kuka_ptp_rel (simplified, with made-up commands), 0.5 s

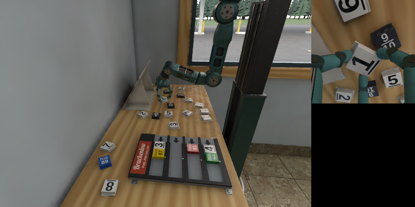R joints 2 -4 113 -29 -81 -136, 393 -68 66, -1 -2 -100, -65 76 -1, 50, tips 0 -30 151, 30 18 152, -31 18 152. Torso joints 812. Base. Camera 300 976 573, 12 -88 -47, -99 -13 -1

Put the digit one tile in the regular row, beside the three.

PTP_REL {A1 -22.52, A2 4.12, A3 -4.48, A4 -1.43, A5 -1.03, A6 2.64}
GRIP(35.3)
SET_middle({middle_x 0.7, middle_y 1.1, middle_z 0.4})
